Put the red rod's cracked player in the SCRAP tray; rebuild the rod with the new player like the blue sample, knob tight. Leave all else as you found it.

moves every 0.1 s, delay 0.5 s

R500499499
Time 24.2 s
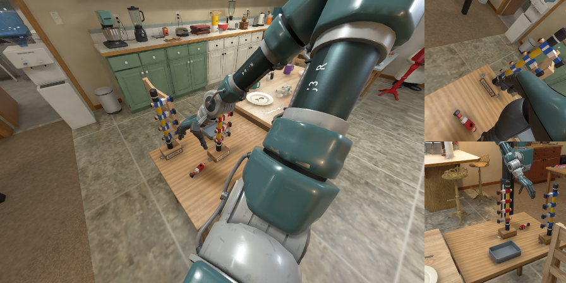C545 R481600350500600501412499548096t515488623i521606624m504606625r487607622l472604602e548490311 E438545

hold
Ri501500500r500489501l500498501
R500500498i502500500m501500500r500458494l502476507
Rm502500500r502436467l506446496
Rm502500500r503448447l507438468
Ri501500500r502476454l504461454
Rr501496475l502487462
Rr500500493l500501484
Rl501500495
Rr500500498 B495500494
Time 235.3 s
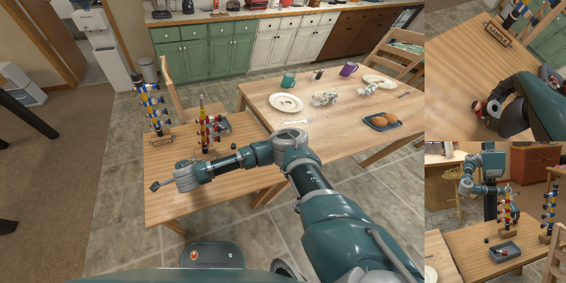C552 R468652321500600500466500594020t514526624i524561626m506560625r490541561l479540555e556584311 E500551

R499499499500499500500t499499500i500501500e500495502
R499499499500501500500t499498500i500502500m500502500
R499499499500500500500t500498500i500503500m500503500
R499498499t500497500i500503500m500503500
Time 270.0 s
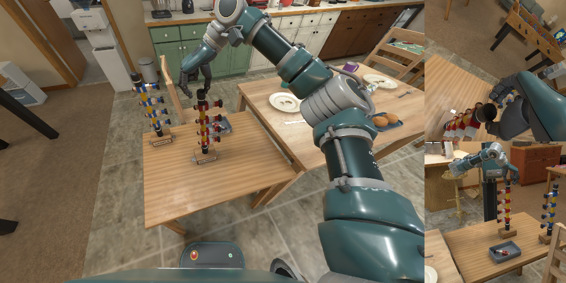C552 R489566355500600500403500476035t512520624i524571625m507571625r490540566l479539559e567549313 E500551

Rt499500500
R499500499t499500500
R499501499
hold
hold
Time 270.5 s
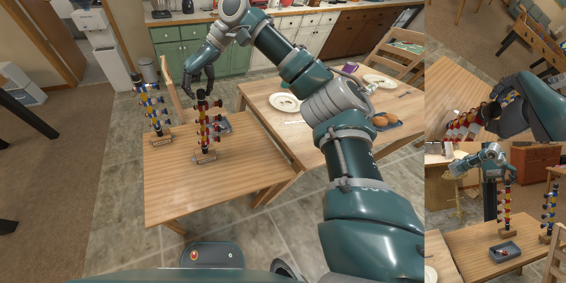C552 R490566355499600500404499473033t516523624i524571625m507571625r490540566l479539559e567549313 E500551

hold
R499499499500499499500t500505500i500496500m500496500
R499499499500498499500
R499500498500499500500t500505500i500496500m500496500
R498500498500501500500t500500499i500496500m500496500
R498500498500500500500i500496500m500496500
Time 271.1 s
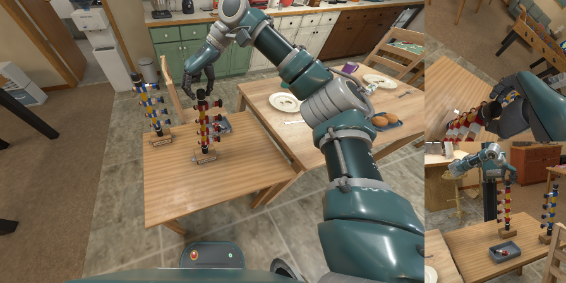C552 R490566355499600500404500473033t515523624i524571625m507571625r490540566l479539559e567549313 E500551

Ri500496500m500496500
R499500499500500500500i500496500m500496500
R499499499500501500500t500500501i500496500m500501500
Ri500495500
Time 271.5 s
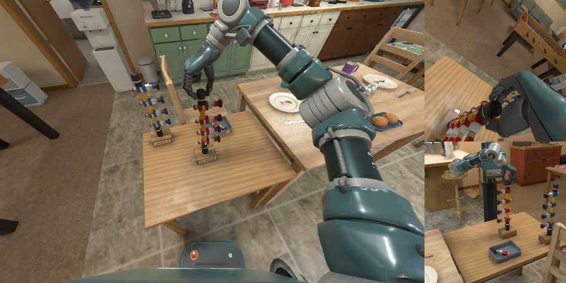C552 R491566355500600500404500472026t515525625i524567625m507566625r490540566l479539559e567549313 E500551

R500500499500499500500t500506499i500499499m499497499e500497500
R500500499t501515497i499496498m499493498r500500498l500500498
R499500499500503500500i499496498r500500497
R499500499500512500500t501514496i499493498m500493497l501500497
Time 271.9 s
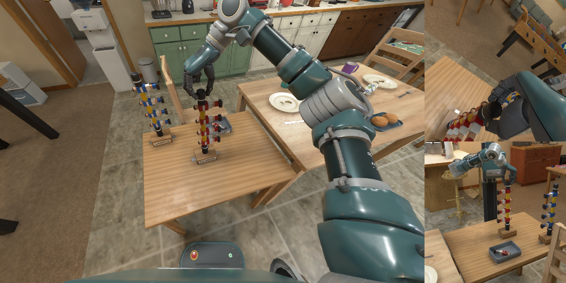C552 R490566355500600500404500472025t515523624i524562625m507563625r490540566l479539559e567549314 E500551

R499500499500520499500t501515496m500492497r500500497
R499500499500523499500t502516496i499493498r500500497l501501497
R499500499500524500500t504518495i498492497m500490496
R499500499501525500500t505520494i498491497m499489496r500500497l500500498
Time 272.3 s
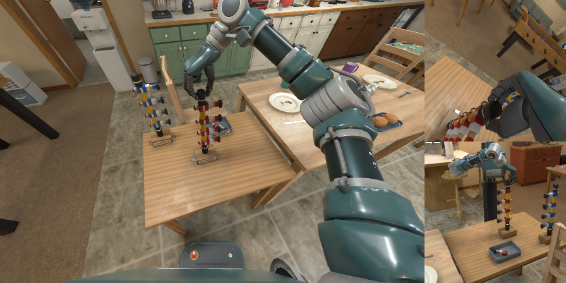C552 R491566355500600500404500472022t515525624i524562625m506563625r490540564l479539558e567549313 E500551

R499500499501525499500t506521494l500500498e516493492
R499500500500525499500r500501497l500500498
R499500500500524500500m500489495
R499500500500524500500
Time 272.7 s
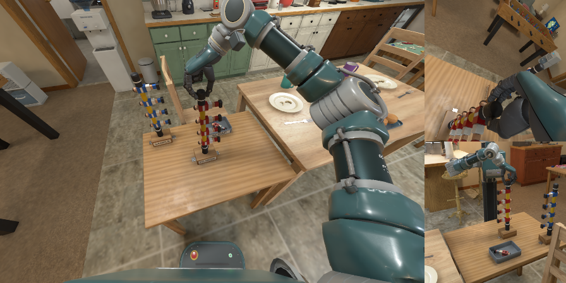C552 R490566355500600499400500502021t513526624i524561625m506563625r490540561l480540555e574549311 E500551

R499500499500525500500t507521494r499501498l500501499
R499500499500525499500
R500500499500525499500t509521494i497491497e502487497
R500500500500525499500
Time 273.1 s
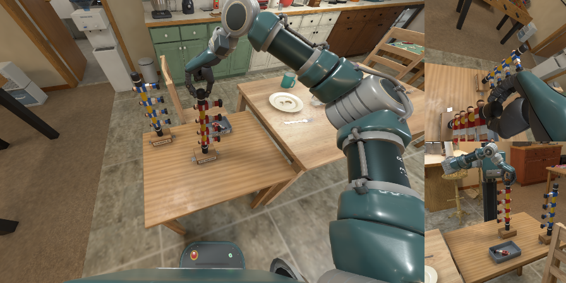C552 R490566356500600500407500536020t512526624i524561625m505562625r491541558l479540553e579545308 E500551

R500500500500525500500t511521494r500502499l500501499
R499500499500525500500
R499500498500525499500
R499500498500525499500t513521494i498489496m499490496
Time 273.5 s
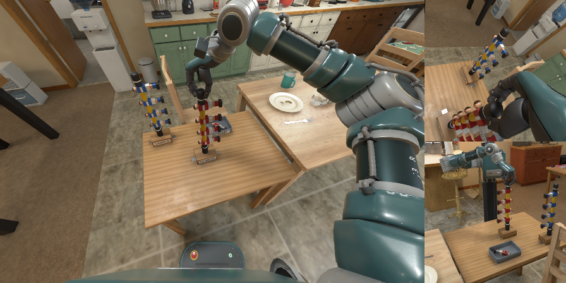C552 R490566356500600500425500566020t511526624i524561625m506563625r490542556l479541552e581541307 E500551

R499500498500526499500e488487503
R499500498500526499500
R499500498500524499500t516521494
R499500498500516500500
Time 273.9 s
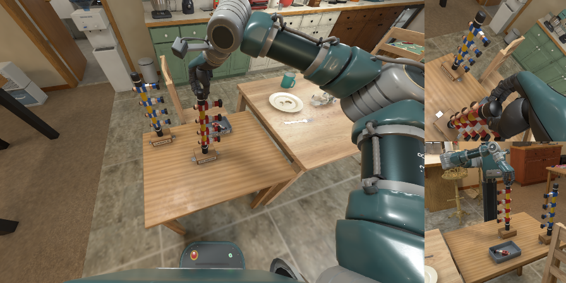C552 R491566356500600500451500587020t510527623i523561625m506562624r490543556l478542551e579537307 E500551

Rt518521493
hold
R499500498
Rt514515496i498491497m500492497
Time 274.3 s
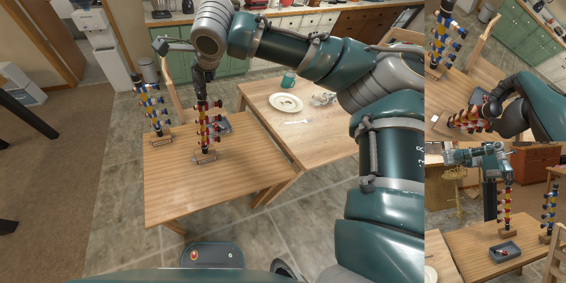C552 R491566356500600500484500599019t508527623i524561625m506562625r490543556l478542551e574532308 E500551

R499500498500500500500t505505499i499497499m500497499
R498500498500499500500t500499500i500501500m500501500
R499500498499500499500t500499500m500501500
R499499499499502499500t501498500i500502500m500502500
R499499499500501500500t501497500i500502500m500502500
R499499499500498500500t502494501i499507500m500506500r500499501l500499501
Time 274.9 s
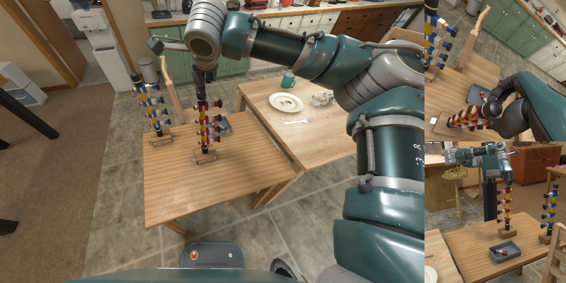C552 R491566356500600501489499599019t508528623i524561625m506563625r490543556l478542551e574532308 E500551

R499499499500489500500t505493501i499508500m500507500r500499502
R498499499500480500500t506497501r500498506l500499504
R499500498500471501500r500499504l501497505e517511495
R499500498500465501500t503501500r500498507l501499506
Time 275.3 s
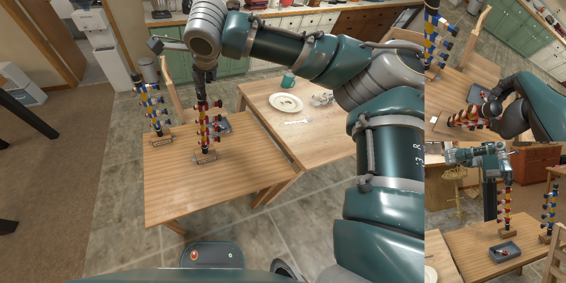C552 R491566356500600500489500599024t507525623i525564625m506565625r490543556l478542551e573532308 E500551

R499499498500461501500r500499505
R498499498500460501500r500499504l500501503
R498499499500460501500r500500502l500500502
R498499499501460501500
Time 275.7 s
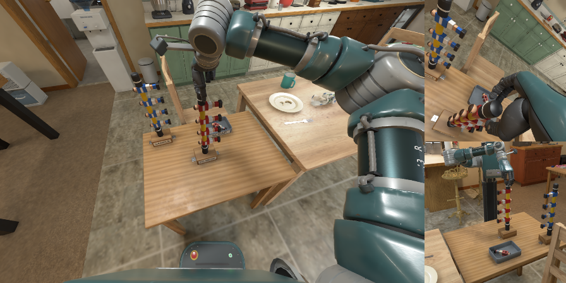C552 R491566356500600500470500595037t512520624i524572625m506572625r490541559l478541553e578535307 E500551

R498499498501460500500
R499499498500460500500
R499499499500460500500e479508510
R499499499500462501500
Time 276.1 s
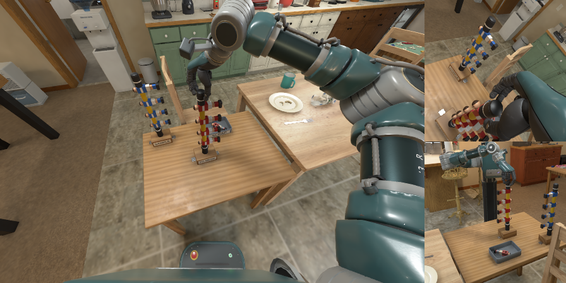C552 R491566355500600500424500565037t514521624i524572625m506572625r490540565l478540558e581542307 E500551

R498499499501468501500
R499500498500477500500
R499500498500487500500
hold
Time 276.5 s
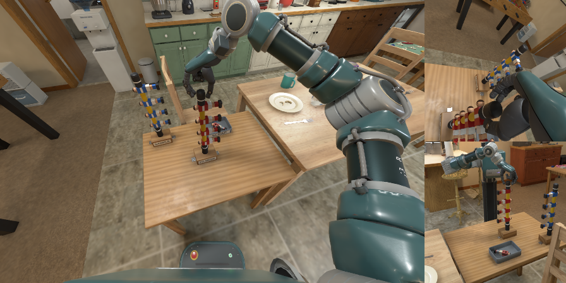C552 R490566355500600499401500515037t514521624i524572625m506572625r490540566l478539559e575547310 E500551

hold
hold
R499500499500499499500t501504500i500496500m501495500
hold
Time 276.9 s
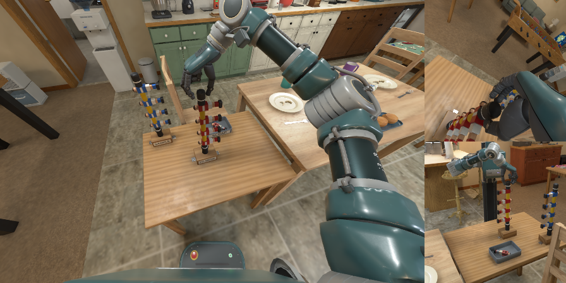C552 R490566355500600499403500474037t514521624i524572625m506572625r490540566l478539559e567548313 E500551

Ri500496500
R499499499501501500500t500499500i500496500m500495500
R499499499501500500500i500496500m500495500
R499499499500499500500i500496500m500495500
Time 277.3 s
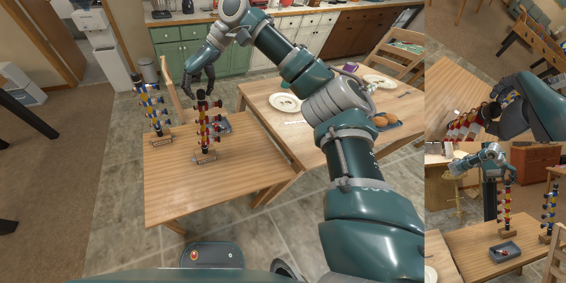C552 R490566355500600499404500472035t514521624i524572625m506572625r490540566l478539559e567548313 E500551

R498500499500500500500i500496500m500495500
R499500498500501500500i500496500m500495500
R499500498i500496500m499500500
R499500499500499500500i500496500
